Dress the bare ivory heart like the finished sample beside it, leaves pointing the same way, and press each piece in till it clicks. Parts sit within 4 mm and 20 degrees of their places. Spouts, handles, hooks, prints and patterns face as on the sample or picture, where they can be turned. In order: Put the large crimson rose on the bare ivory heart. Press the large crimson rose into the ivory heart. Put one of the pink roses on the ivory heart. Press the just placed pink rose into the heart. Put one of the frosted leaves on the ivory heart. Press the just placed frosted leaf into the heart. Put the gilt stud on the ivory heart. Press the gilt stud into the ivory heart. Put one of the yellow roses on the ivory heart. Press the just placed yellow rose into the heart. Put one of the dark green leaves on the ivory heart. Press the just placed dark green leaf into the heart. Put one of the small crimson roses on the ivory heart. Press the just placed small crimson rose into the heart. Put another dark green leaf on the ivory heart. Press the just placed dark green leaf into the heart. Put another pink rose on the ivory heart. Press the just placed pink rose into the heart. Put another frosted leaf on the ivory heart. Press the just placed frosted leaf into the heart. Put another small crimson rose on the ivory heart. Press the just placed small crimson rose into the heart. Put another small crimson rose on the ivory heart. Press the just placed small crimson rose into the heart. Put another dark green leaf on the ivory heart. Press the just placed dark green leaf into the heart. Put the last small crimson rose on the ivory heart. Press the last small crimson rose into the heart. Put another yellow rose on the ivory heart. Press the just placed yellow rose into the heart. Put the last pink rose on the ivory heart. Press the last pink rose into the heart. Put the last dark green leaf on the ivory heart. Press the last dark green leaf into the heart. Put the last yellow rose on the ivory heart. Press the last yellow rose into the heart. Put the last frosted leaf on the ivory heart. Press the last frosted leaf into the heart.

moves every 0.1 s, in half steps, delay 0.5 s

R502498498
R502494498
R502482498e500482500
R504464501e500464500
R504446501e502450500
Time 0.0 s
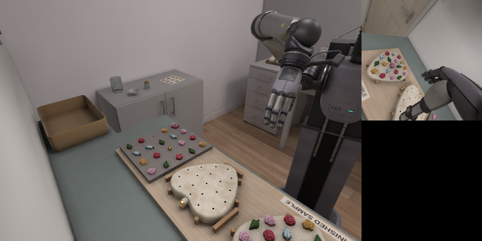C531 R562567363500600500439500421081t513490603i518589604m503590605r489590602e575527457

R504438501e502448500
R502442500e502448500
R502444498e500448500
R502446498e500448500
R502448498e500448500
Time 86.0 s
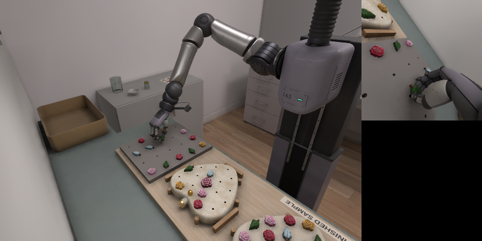C531 R474625429500600500428500430012t513527604i520553605m505551605r492534552e524527483

R561496380500456500500e487492414
R562498379500458500500e488494408
R561498378500458500500t501510497r500501499e493498404
R560498379498458499500
R560498382498458499500
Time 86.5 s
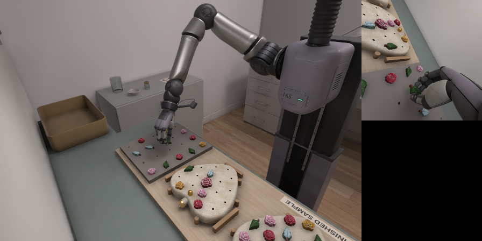C531 R483618411500600500454500411013t513526604i520552605m505550605r492534549e524518470

R557498392498458499500t501509498r500501499
R550500402500458500500
R539504425500462500500
R528510447500470500500
R518508471500482500500
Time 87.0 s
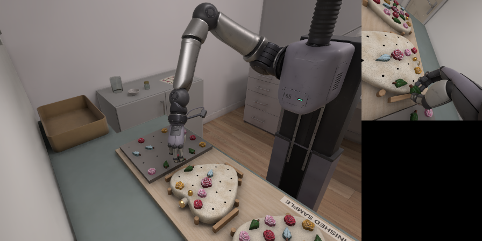C531 R496618385500600500484500401012t513527604i520552605m505551605r492536547e522517450

hold
hold
hold
hold
hold
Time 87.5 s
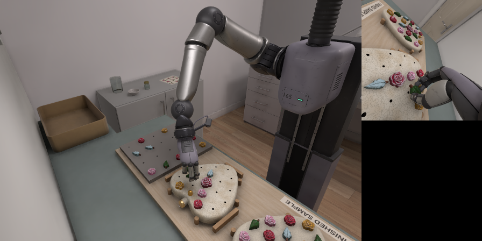C531 R505619367500600500512500401012t513527604i520552605m505551605r492537547e523519433

R501510498
R501520498
R501522498
R501518498
R501514498
R503514499
R502510501
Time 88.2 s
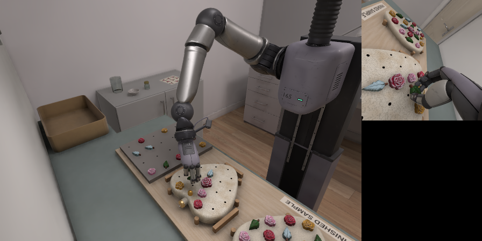C531 R505620366500600500514500401012t513527604i520552605m505551605r492537547e523520431

hold
hold
hold
R503504499t501507498i499496499m500498499
R503508499t500502500i500498500m500499500
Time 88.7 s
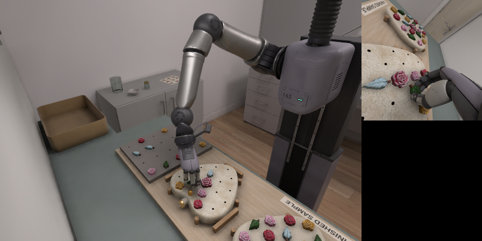C531 R505624366500600500514500401012t513527604i520552605m505551605r492537547e521524431

Rt500499500i500501500m500501500
Rt500498500i500502500m500502500
Rt500497500i500503500m500503500
R503496499m500503500
R503486499e508488495
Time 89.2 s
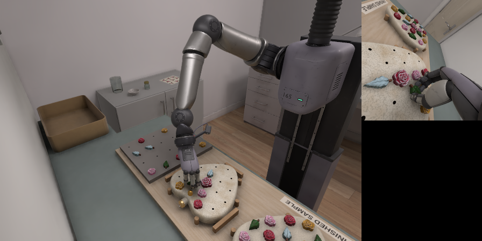C531 R505625366500600500514500401013t513526604i520553605m505551605r492537547e521525431

R502476497497500501500t500498500i500503500m500504500e510482499
R503474490489500498500t500494500i500506500m500508500r500499504
R503478483480500497500r500497505
R501486475479498496500r500498506
R501494472480500497500i499502500r500499505
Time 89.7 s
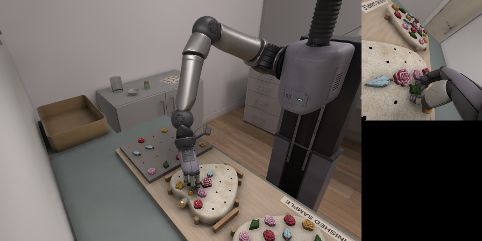C531 R505626366500600500514500401018t513523605i521556606m505553605r492537547e520525431

R501502479487500499500r500500504
R503508488
R502514497
R503518499
R502522501
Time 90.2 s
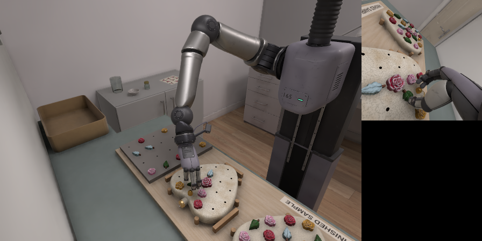C531 R505622364502600492514491401031t513518605i521561606m505562605r492534551e519526435

R503526499t499499500
R501528498
hold
Rt500497501
Rt500496501
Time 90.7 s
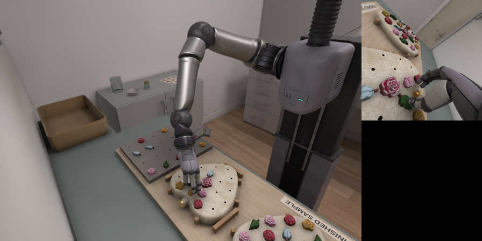C531 R505623361502599486514485402032t513517604i520562606m505562605r492534555e516530437

hold
R500522496501500498500t500494501i500501499m500501500
R501506494514500499500t500493502
R500488493527500502500m500501500
R495478497524508503500t500492502
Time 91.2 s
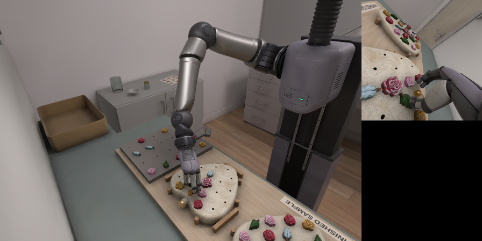C531 R505624361501599486514486402031t512519603i520562606m505562605r492534555e516530437

R489474507514520504500
R478480521504532500500t500501500
R465490530502538501500t500503499
R453496535500544500500t500504499
R449500537500544500500
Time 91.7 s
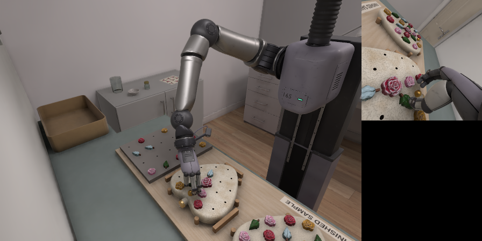C531 R505624361502600494515494401034t512516604i520563605m505563605r492534555e520526430

R446500539500546500500t500501500
R446500542500546500500
R443498543502546501500
R444498541502544501500
R444498541501544503500
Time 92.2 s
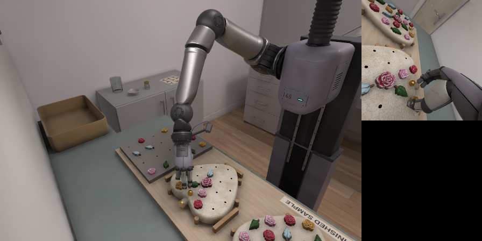C531 R499620365500600500492500400037t512514605i520563605m505563605r492534555e523521430

R444500541499544502500
R443502543500546500500
R444508541500546500500e489514519
R449514537500546500500
R457520532500544500500
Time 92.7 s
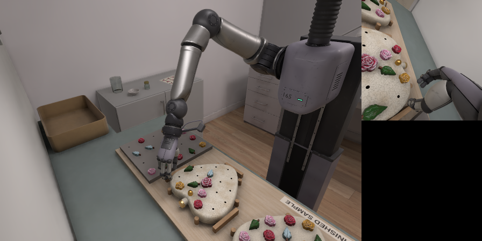C531 R487620374501600500459500409036t512515605i520563605m505563605r492534555e521521437

R466522526502538501500
R477522519502532501500
R488516509
hold
R502502501499502502500
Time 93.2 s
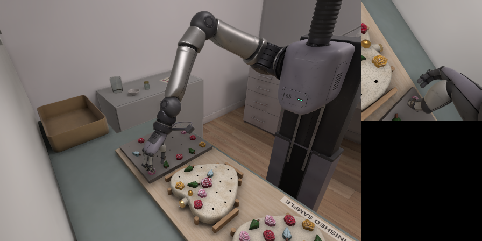C531 R474622383500600500430500428036t512515605i520563605m505563605r492534555e519523442

R503498499
hold
R504498498500500500500
hold
R503498499
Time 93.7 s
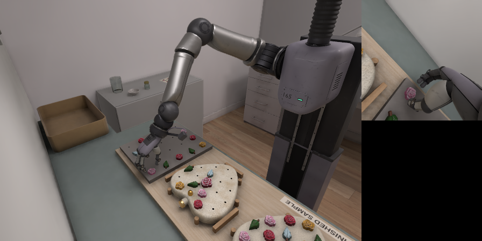C531 R469626387500600500417500444036t512515605i520563605m505563605r492534555e516528443

R502500501
R502510501
R503524499
R503526499
R503522499t500504500i500497500m500496500
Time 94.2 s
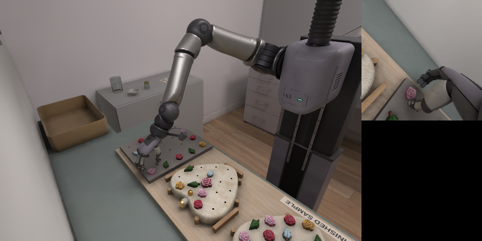C531 R469626387500600500417500444036t512515605i520563605m505563605r492534555e516528444

R501512498t500505500i500491500m500495500
R503506499t500505500i500496500m500495500
Rt500505500i500496500m500495500
Rt500505500i500497500m500496500
Rt500502500i500500501m500499500
